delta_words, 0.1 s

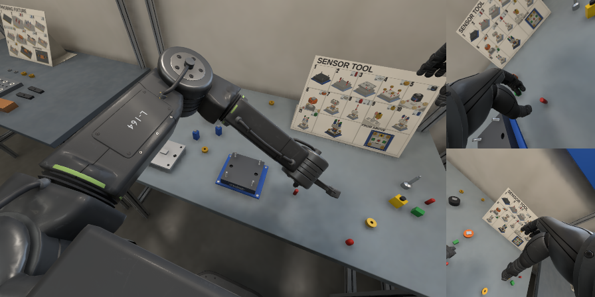R 364 179 292, 0 100 0, 37 0 93, 81, tips 13 -10 103, 18 89 104, 3 89 105, -11 90 102, -24 88 86. L 228 501 291, 0 100 -1, -52 -1 -85, 30, tips 13 -18 104, 20 -60 105, 5 -60 105, -8 -34 55, -18 -33 50. Base. Head 22 50. Camera 593, 0 77 64, 100 0 0

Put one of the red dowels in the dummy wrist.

R right 0 tipaway 0 L right 15 down 27 near 8 tipaway 1 cw 1 open 1t500500500i500501500m500500500r500500500l499500501 B500500500
